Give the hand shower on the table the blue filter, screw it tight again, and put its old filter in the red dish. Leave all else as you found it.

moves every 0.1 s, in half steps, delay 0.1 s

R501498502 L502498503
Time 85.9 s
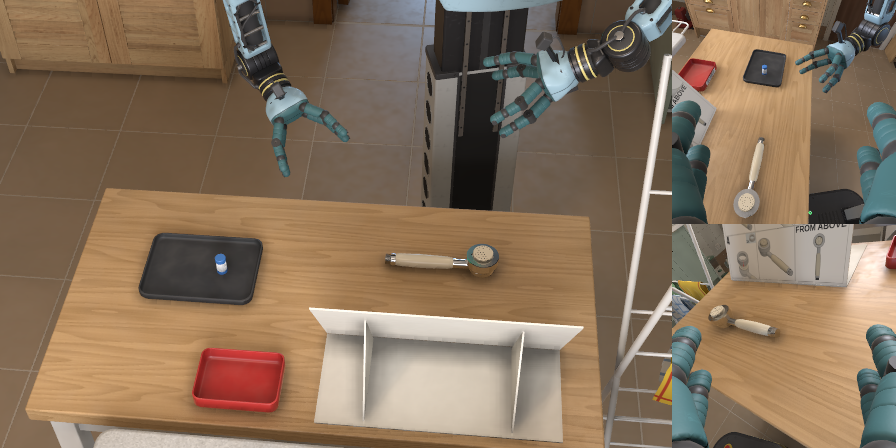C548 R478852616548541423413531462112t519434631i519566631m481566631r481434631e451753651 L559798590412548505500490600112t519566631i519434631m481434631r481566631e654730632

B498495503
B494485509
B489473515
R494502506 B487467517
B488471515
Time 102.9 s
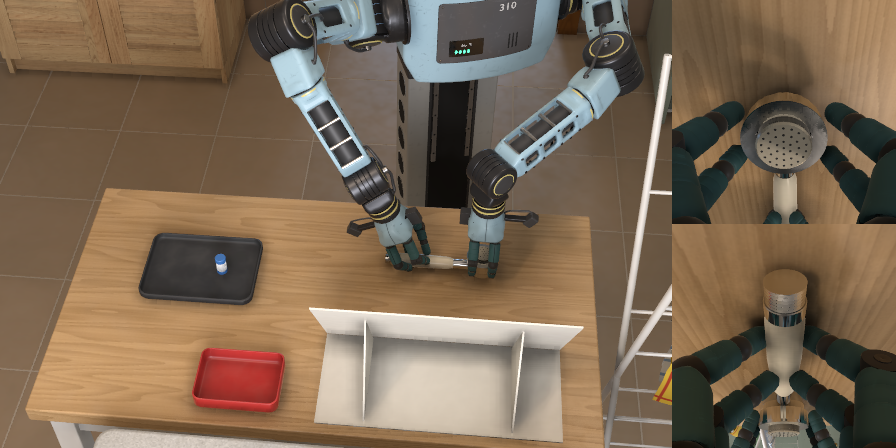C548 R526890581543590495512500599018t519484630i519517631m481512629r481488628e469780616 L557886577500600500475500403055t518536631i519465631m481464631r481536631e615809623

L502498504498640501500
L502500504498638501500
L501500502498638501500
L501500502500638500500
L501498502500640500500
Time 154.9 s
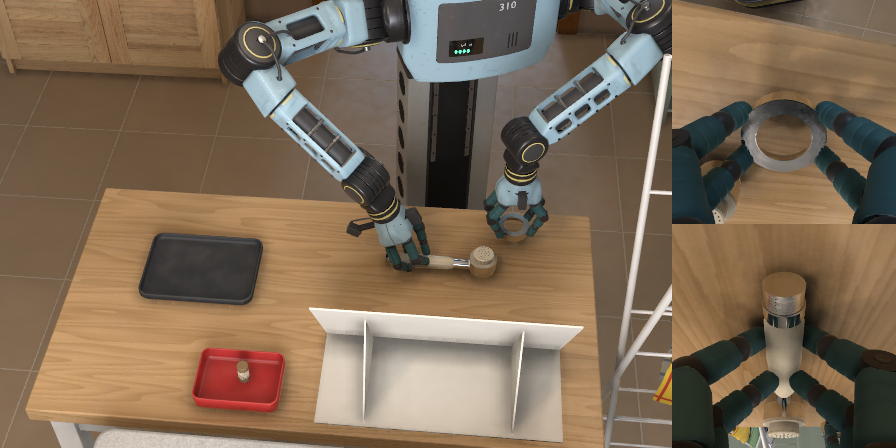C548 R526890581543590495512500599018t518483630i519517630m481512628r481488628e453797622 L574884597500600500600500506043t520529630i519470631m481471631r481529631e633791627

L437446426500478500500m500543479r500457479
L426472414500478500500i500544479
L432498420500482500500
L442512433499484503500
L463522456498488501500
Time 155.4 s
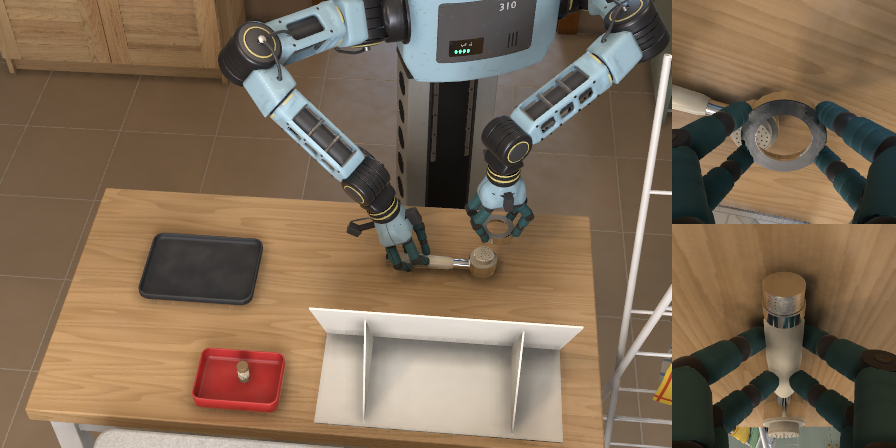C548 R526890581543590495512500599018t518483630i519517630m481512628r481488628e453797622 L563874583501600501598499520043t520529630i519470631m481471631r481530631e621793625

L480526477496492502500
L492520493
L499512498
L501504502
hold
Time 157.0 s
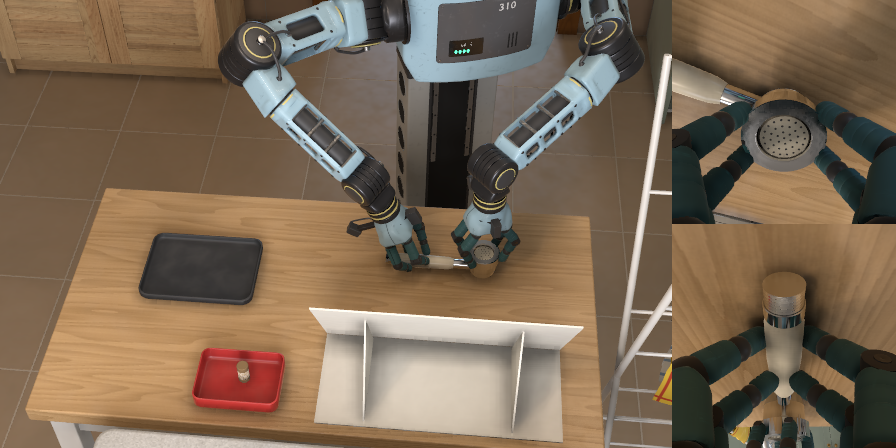C548 R526890581543590495512500599018t519483630i519517630m481512628r481488628e453797622 L558883577500600500597500525043t520529630i519470631m481471631r481530631e613802623

L503510501500506500500i501544479m501543479r501457479
L501506502500544500500i501544479m501543479r501457479
L502504504500588500500t499473491i501544479m501543479r501457479
L502500504500624500500i501544479m501543479r501457479
L504502503500640500500i501544479m501543479r501457479
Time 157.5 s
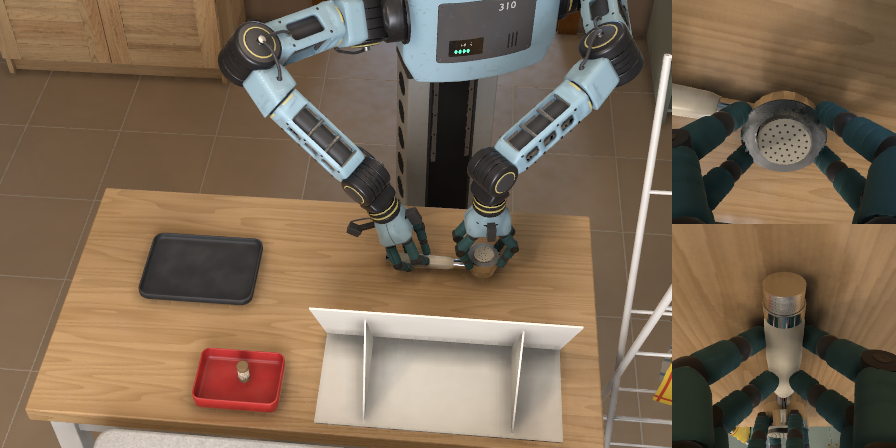C548 R526890581543590495512500599018t519483630i519517630m481512628r481488628e453797622 L558885577500600500600500498043t520529630i519470631m481471631r481530631e613804623

L502500504500644500500i501544479m501543479r501457479
L504500503499646498500i501543479m501543479r501457479
L504500503499646498500t499474491i502543479m502543479r502457479
L504500503499646498500i502543479m502543479r502457479
L504500503500646500500i502543479m502543479r502457479
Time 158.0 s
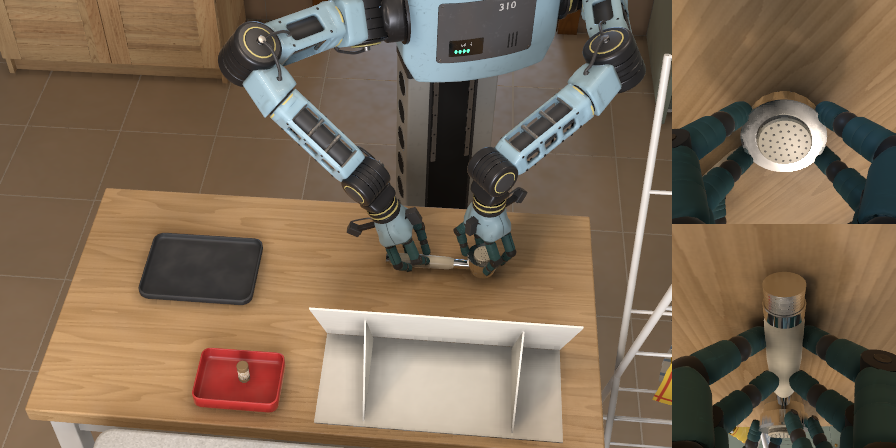C548 R526890581543590495512500599018t519483630i519517630m481512628r481488628e453797622 L558885577500600500552500414043t519529630i519470631m481471631r481530631e615807623

L503500501500646500500i502544478m502543479r502457479
L503500501500646500500i502544478m502543479r502457479
L502500504500646500500i502544478m502543479r502457479
L502500504498646501500t499473491i502544478m502544478r502457479
L502500504498646501500i502544478m502544478r502457479
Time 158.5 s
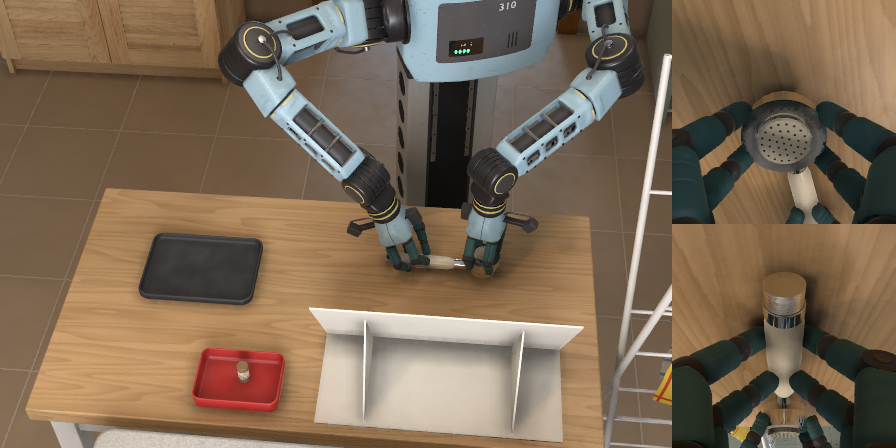C548 R526890581543590495512500599018t519483630i519517630m481512628r481488628e453797622 L558885577500600501454500411043t519529630i519470631m481471631r481530631e616809622

L504500503498646501500i502544478m502544478r502456479
L503500501500646500500i502544477m502543478r502456478
Ri500456466m500466478 L503500501500646500500i502544477m502543478r502456478
L503500501500646500500i502544477m502543478r502457479
L502500504498646501500i502544478m502544478r502457479
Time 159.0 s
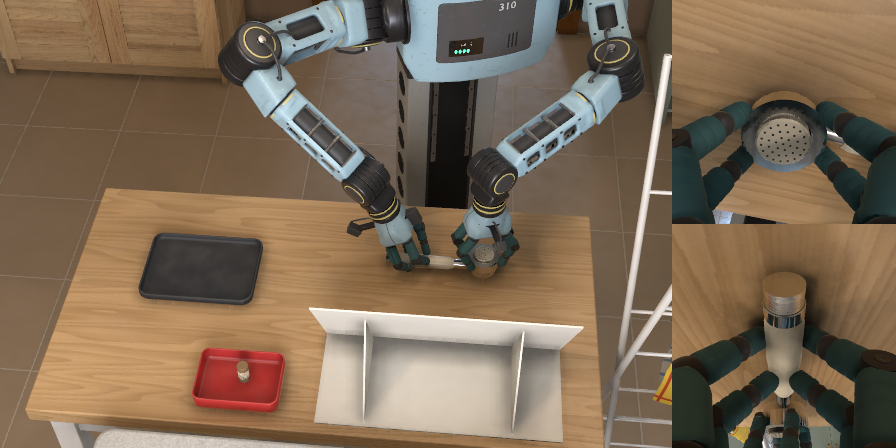C548 R526890581543590495512500599018t519483630i519517630m481512628r481488628e453797622 L558885577500600501400500492043t519529630i519470631m481471631r481530631e617812622

L502500504498646501500i502544478m502544478r502457479
L501500502500646500500i502544478m502544478r502456479e498502501
L503500501500646500500i502544478m502544478r502456479
L503500501500646500500i502544478m502544478r502456479
L504500503500646500500i502544478m502544478r502456479
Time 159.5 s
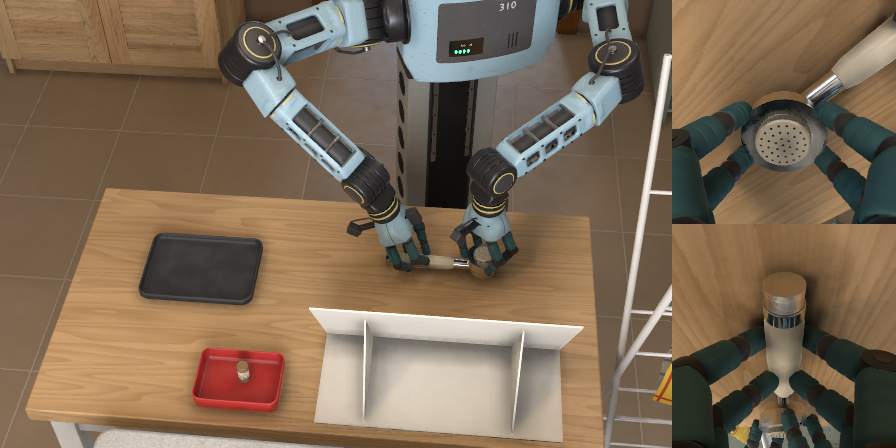C548 R526890581543590495512500599018t519483630i519517630m481512628r481488628e453797622 L558885577500600500441500581043t519529630i519470631m481471631r481530631e617812622

L504500503500646500500i502544478m502543478r502456479
L501500502500648500500i502544478m502543478r502456479
L501500502500648500500i502544478m502543478r502456479
L501500502500640500500i502544478m502543478r502456479
L502500504500600500500i502544478m502543478r502456479
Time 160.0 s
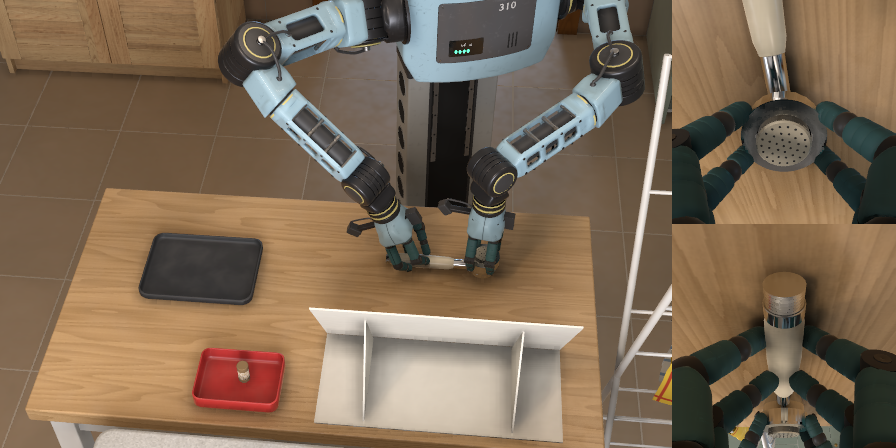C548 R526890581543590495512500599018t519483630i519517630m481512628r481488628e453797622 L558886577500600499539500592043t519529630i519470631m481471631r481530631e617814622

L502500504502556499500i502544478m502543478r502456479
Li502544478m502543478r502457479
Li502544478m502543479r502457479
L502500504500502500500i502544478m502543479r503457479
Li503544478m503543479r503457479
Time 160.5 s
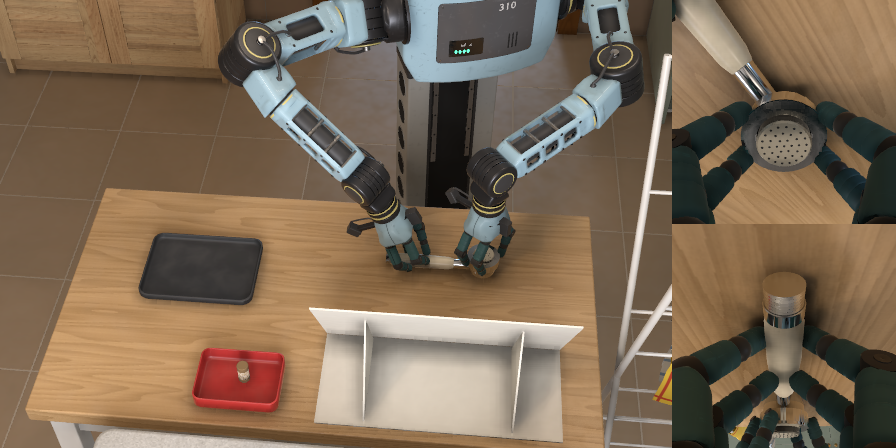C548 R526890581543590495512500599018t519483630i519517630m481512628r481488628e453797622 L558886577500600500567500574043t519529630i519470631m481471631r481530631e617814622

Li503544478m503543478r503457479
Li503544478m503543478r503457479
Lt499486497i502524493m502524493r502476493
Lt500499500i500499500m500500501r500499500
Lt500502500i500498500m500498500r500502500
Lt500504500i500496500m500496500r500504500
Lt500504500i500497500r500504500
L503500501m500498500
hold
Lt500501500i500499500m500498500
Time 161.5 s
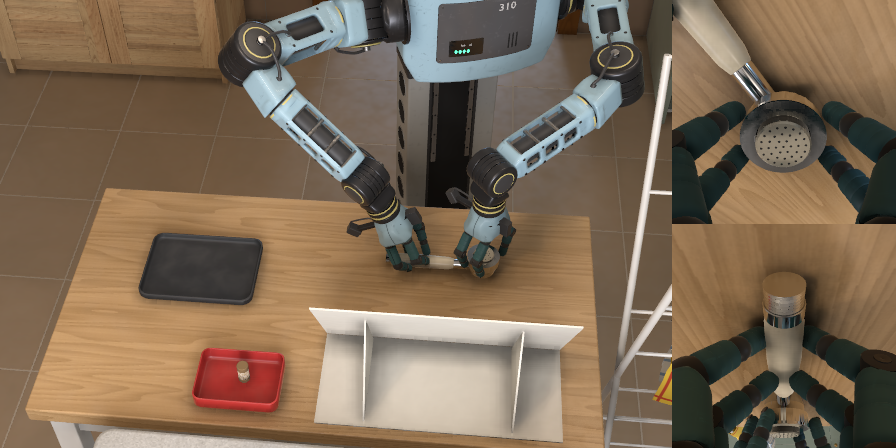C548 R526890581543590495512500599018t519483630i519517630m481512628r481488628e453797622 L558886577500600500568500574053t519534630i519465631m481466631r481534631e618814622

L501498502500476500500t500501500i500499500r500501500
L501498502500432500500
L501498502500390500500r500501500
L502498504500366500500t499501500
L502500504498356501500
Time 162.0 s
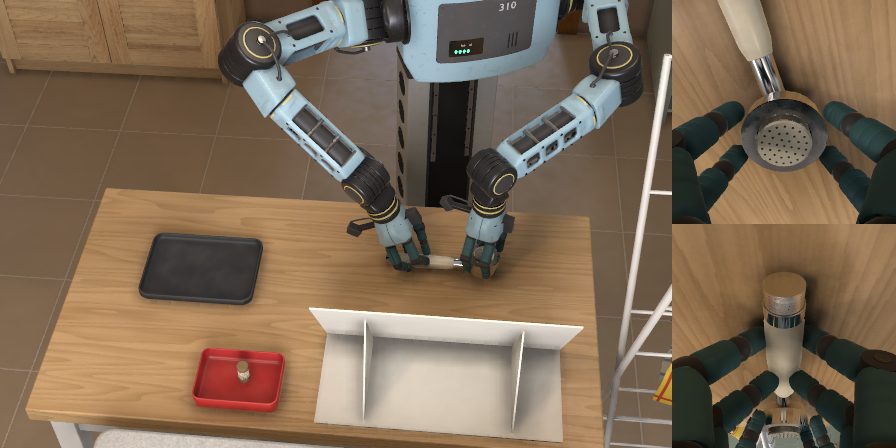C548 R526890581543590495512500599018t519483630i519517630m481512628r481488628e453797622 L558886577500600500535500594054t519535630i519465631m481464631r481535631e617814622

Rt500529484i500456465m500467478r500534477 L502500504498354501500
L501500502498352501500t500501501e498490501
L501498502500352500500
L501498502500352500500
L503498501500352500500
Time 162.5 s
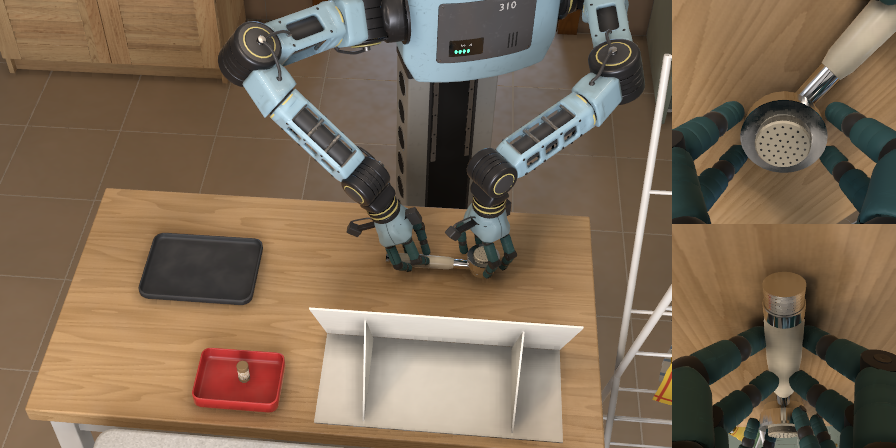C548 R526890581543590495512500599018t519483630i519517630m481512628r481488628e453797622 L558886577500600500438500579056t519536631i519465631m481464631r481536631e617813622

L504498503500352500500
L502498504498352501500
L502498504500352500500
L501500502500352500500
L501500502500352500500
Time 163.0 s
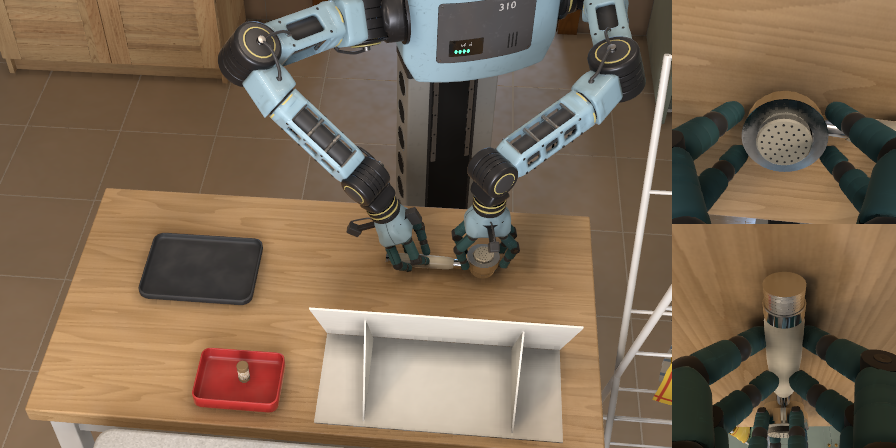C548 R526890581543590495512500599018t519483630i519517630m481512628r481488628e453797622 L558886577500600500401500487056t519536631i519465631m481464631r481536631e617812622

L501500502500352500500
L502498504500354500500e491486500
L502498504500354500500
L502498504500352500500
L501498502500352500500
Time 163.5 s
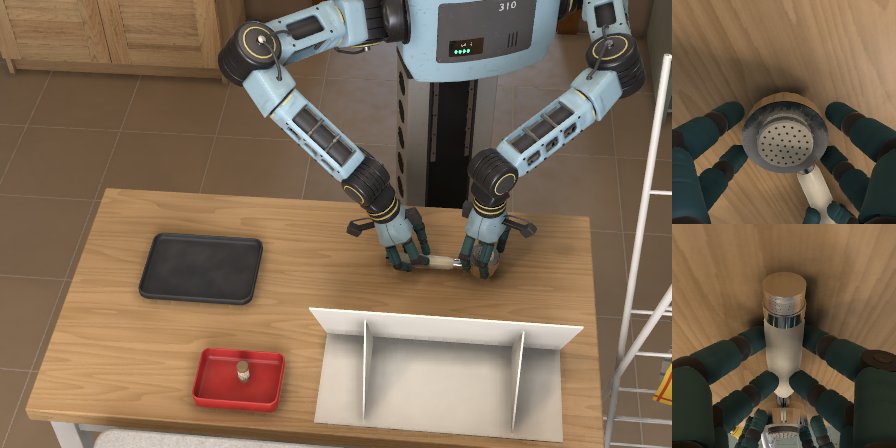C548 R526890581543590495512500599018t519483630i519517630m481512628r481488628e453797622 L558886577500600500459500409056t519536631i519465631m481464631r481536631e616809622

L503498501500352500500
L501498502500352500500
L502498504500352500500
L502498504500352500500
L502498504500352500500
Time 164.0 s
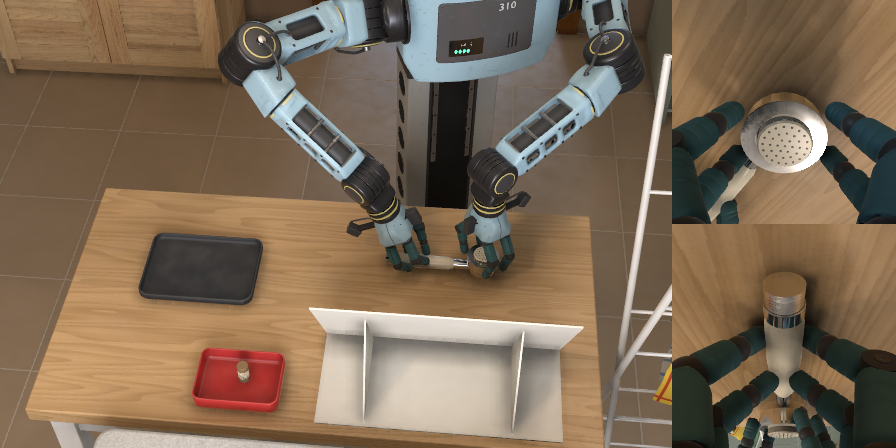C548 R526890581543590495512500599018t519483630i519517630m481512628r481488628e453797622 L558886577500600500558500418056t519536631i519465631m481464631r481536631e615807623

L503500501500352500500
L503500501500352500500
L501498502500352500500
L502498504500378500500
L502498504500422500500
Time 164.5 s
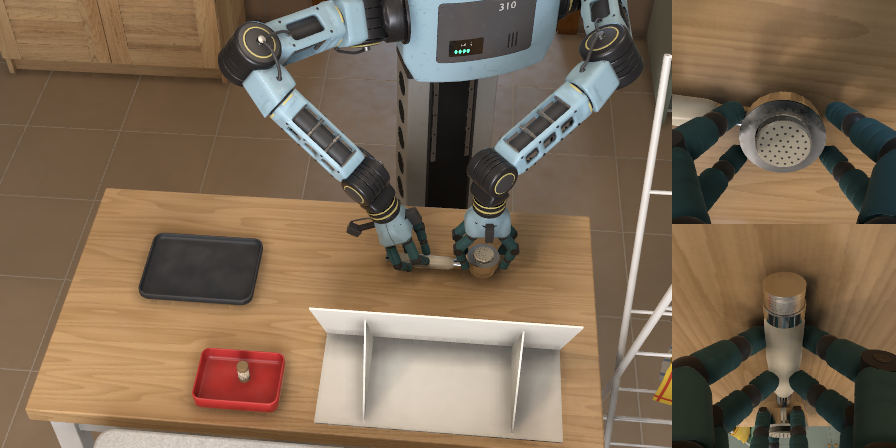C548 R526890581543590495512500599018t519483630i519517630m481512628r481488628e453797622 L558886577500600500600500508056t519536631i519465631m481464631r481536631e614805623

hold
hold
hold
hold
Ri500456464m500467479 Lt500495500i500505500m500505500r500495500
hold
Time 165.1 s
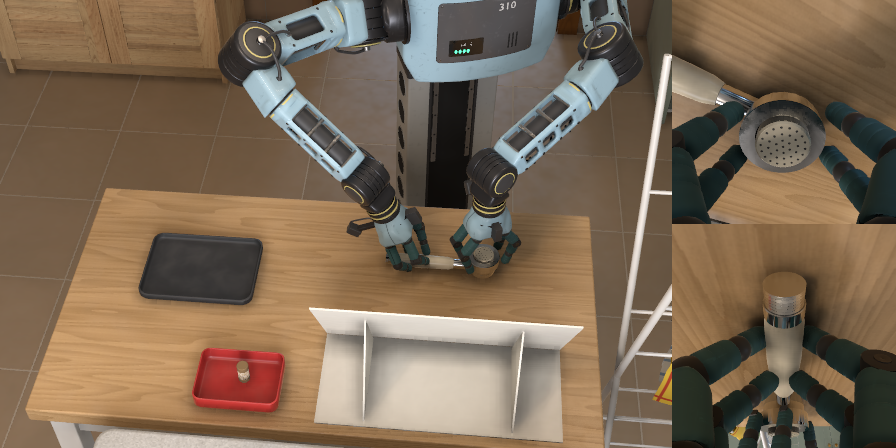C548 R526890581543590495512500599018t519483630i519517630m481512628r481488628e453797622 L558886577500600500595500531056t519536631i519465631m481464631r481536631e613804623

Lt500495500m500505500r500495500
Lt500495500i500499500m500499500r500495500
Lt500493499i500510499m500510499r500490499
Lt500481494i500530491m500530491r500471491
Lt500470488i500547478m500547478r500456479
Lt500468486i500549474m500550473r500453474
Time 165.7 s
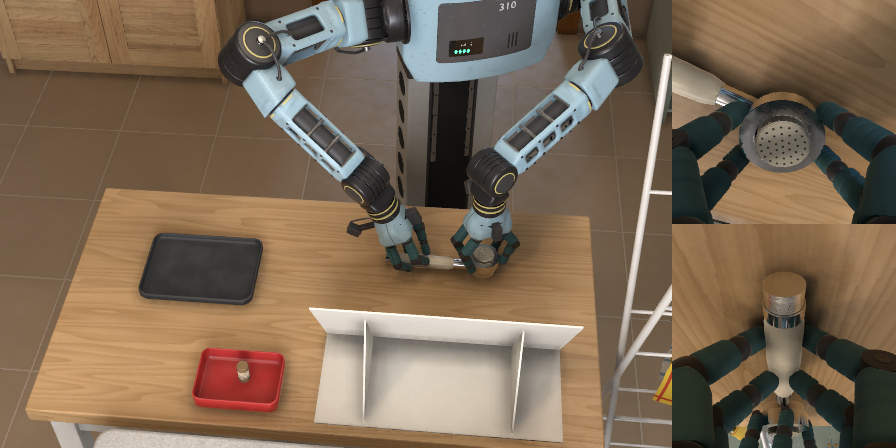C548 R526890581543590495512500599018t519483630i519517630m481511628r481488628e453797622 L558886577500600500595500531045t519529631i519469631m481468631r481529631e613804623

L501498502500506500500t499471488i500546476m500547476r500455476
L501498502500544500500t499473489i500544478m500544478r500457478
L501498502500590500500t499475490i500542480m500542480r500459480
L502498504500624500500t499476491i500541481m500541481r500461481
L502498504500640500500i500540482m500540482r500461482
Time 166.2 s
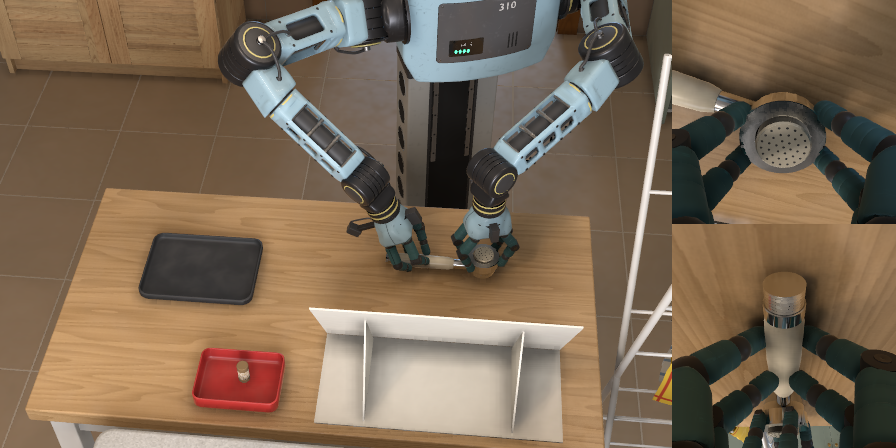C548 R526890581543590495512500599018t519483630i519517630m481511628r481488628e453797622 L558886577500600500599500512042t520528630i519470631m481469631r481529631e613804623

L502498504500646500500t498476492
L502498504500648500500
L502498504500648500500
L502498504500648500500
L502498504500648500500
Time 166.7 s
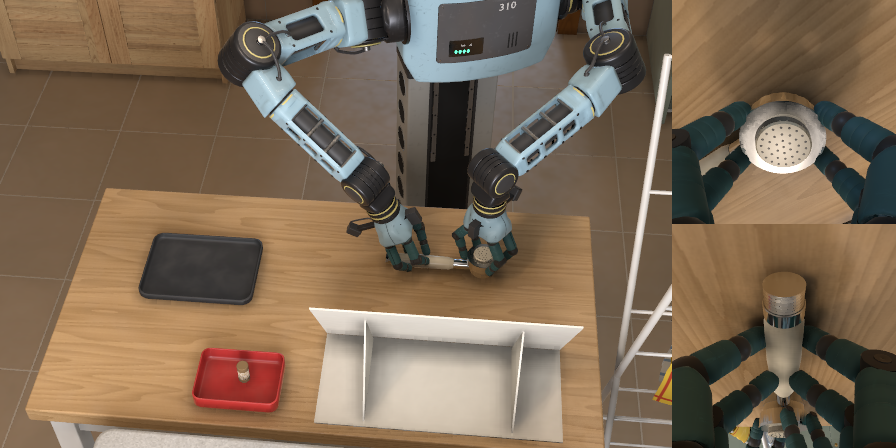C548 R526890581543590495512500599018t519483630i519517630m481511628r481488628e453797622 L558886577500600500564500423042t520528630i519470631m481469631r481529631e615807623

L502498504500648500500
L502498504499648498500
L502498504499648498500e498506501
L502498504500648500500
L502498504500648500500
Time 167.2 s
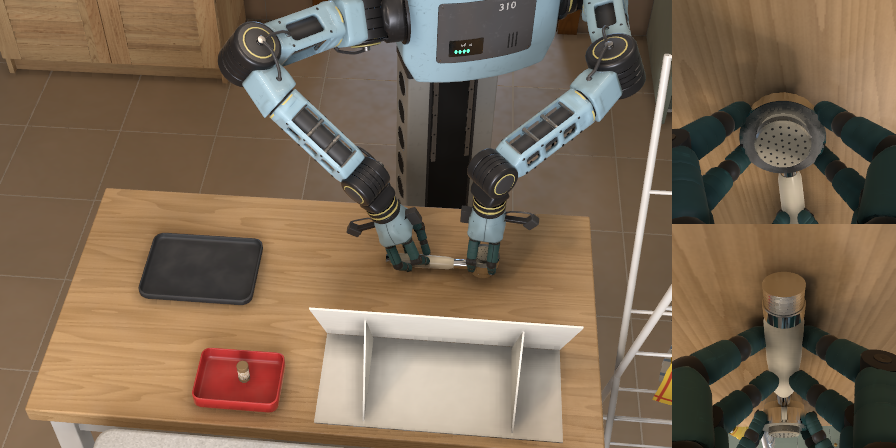C548 R526890581543590495512500599018t519483630i519517630m481511628r481488628e453797622 L558886577500600500467500406042t520528630i519470631m481469631r481529631e616810622

L502498504500648500500
L504498503500648500500
L504498503500648500500
L504498503500648500500
L504498503500648500500
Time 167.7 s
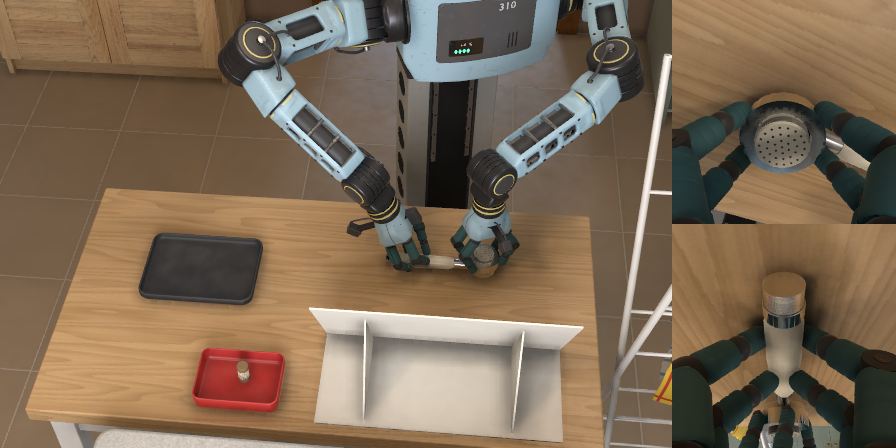C548 R526890581543590495512500599018t519483630i519517630m481511628r481488628e453797622 L557886577500600500402500480042t520528630i519470631m481469631r481529631e616812622

L504498503500648500500
L504498503498648501500
L504498503498648501500
L503498501500648500500
L503498501500648500500
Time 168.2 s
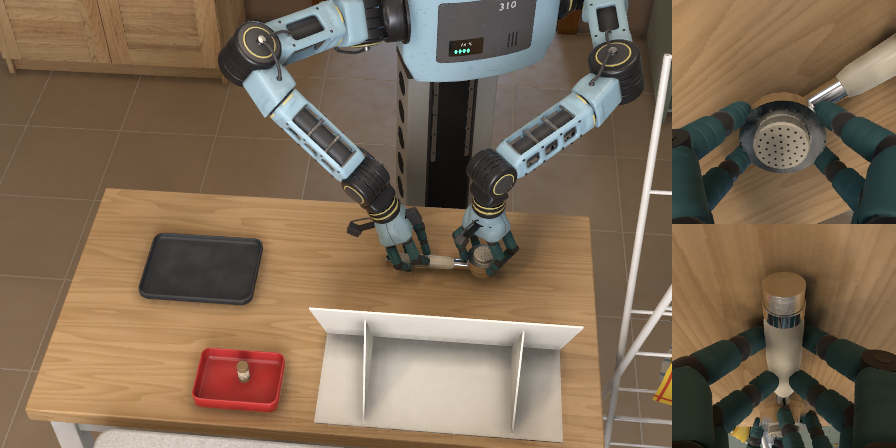C548 R526890581543590495512500599018t519483630i519517630m481511628r481488628e453797622 L557886577500600500433500574042t520528630i519470631m481469631r481529631e617813622

L503498501500648500500t499476492i501540482m501541482r501461482
L503498501500648500500i501540482m501540482r501461482
L504498503500648500500
L503498501500640500500i501540482m501541482r501461482
L503498501500602500500i501540482m501541482r501461482
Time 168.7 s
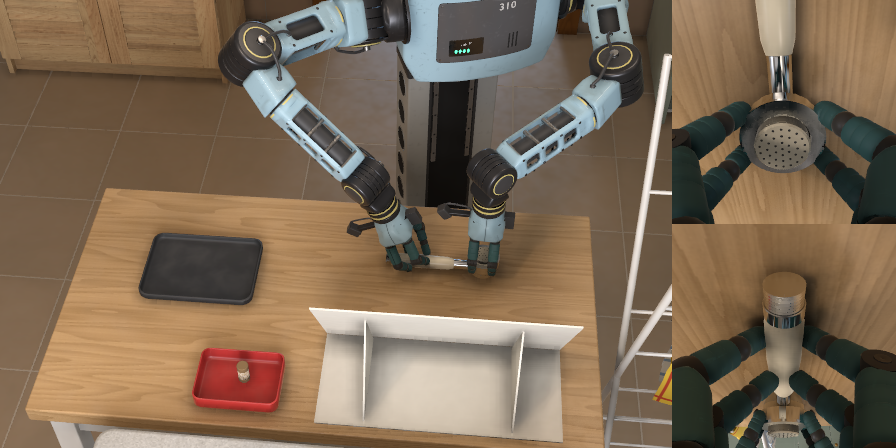C548 R526890581543590495512500599018t519483630i519517630m481511628r481488628e453797622 L558886577500600500529500596042t520528630i519470631m481469631r481529631e617815622

Ri500456463r500534478 L501498502500558500500t498477492i501540482m501540482r501461482
Li501540482m501540482r501462482
Li501540482m501540482r501462482
Lt499476492i501541481m501541481r501461481
Lt499475491i501542480m501542480r501460480
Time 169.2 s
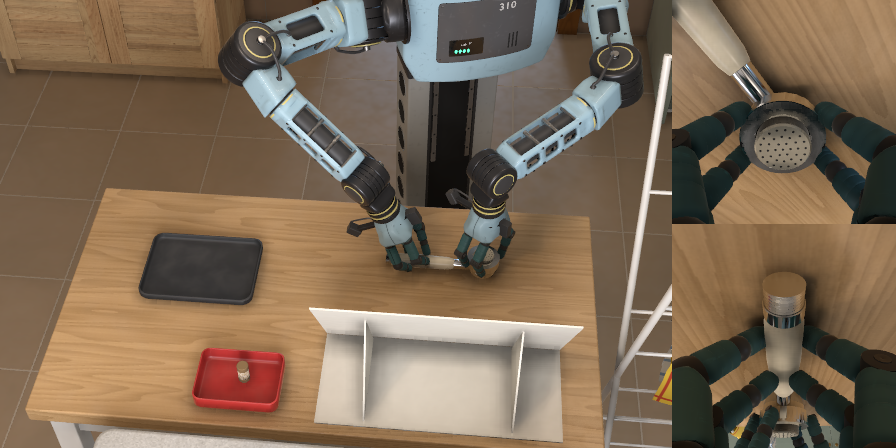C548 R526890581543590495512500599018t519483630i519517630m481511628r481488628e453797622 L558886577500600500568500573042t519528630i519470631m481469631r481529631e617815622

Lt499487497i501523493m501523493r501478493
Lt499500500i500499500m500499500r500501500
Lt500502500i500498500m500498500r500502500
Lt500504500i500496500m500496500r500504500
Lt500504500i500496500m500496500r500504500
L504498503
Li500498500m500499500r500503500
Lt500502500
L501498502500476500500
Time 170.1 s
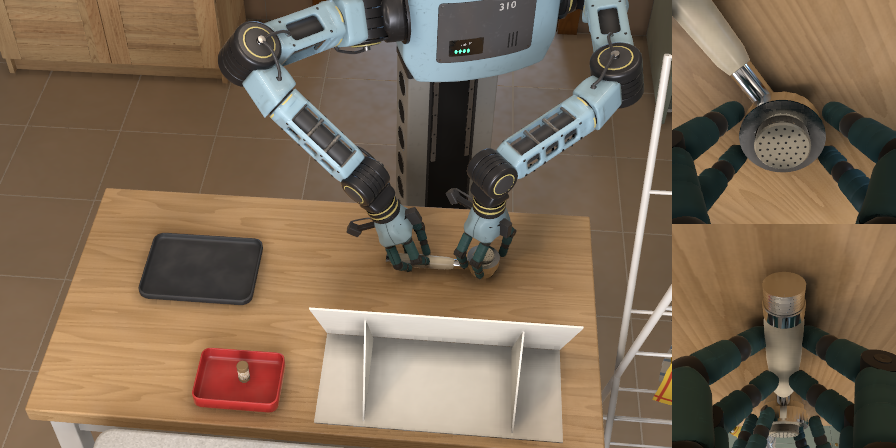C548 R526890581543590495512500599018t519483630i519517630m481511628r481488628e453797622 L558886577500600500568500573054t519534630i519465631m481464631r481535631e618815622

L501498502500434500500
L501498502500394500500e496490502
Rm501468480 L502498504500370500500
L502498504498360501500
L502500504498356501500
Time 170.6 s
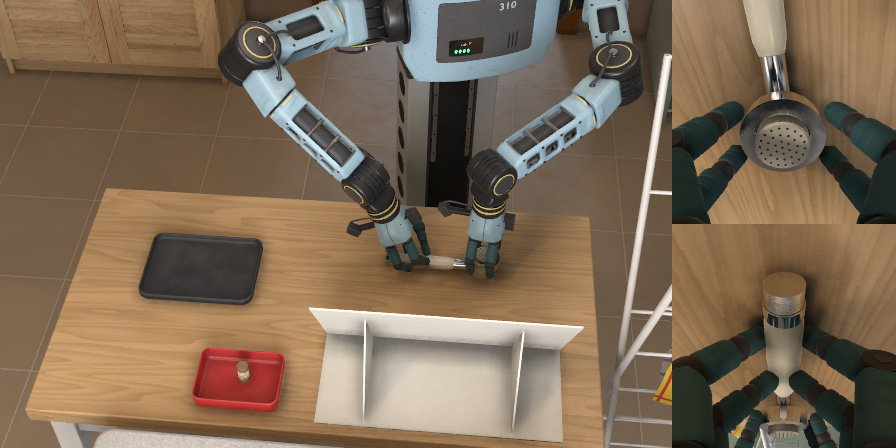C548 R526890581543590495512500599018t519483630i519517630m481511628r481488628e453797622 L558886577500600500518500598055t519536630i519464631m481464631r481536631e617814622

L501500502498356501500
L501500502500354500500
L501498502500356500500
L502498504500356500500
L504498503500356500500
